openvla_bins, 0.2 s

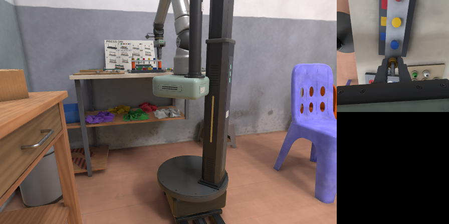R -67 -412 1403, 2 97 26, -40 -23 89, 19. Base. Camera 876, -1 -97 -26

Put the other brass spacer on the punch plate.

128 132 129 128 128 128 0 128 128 128
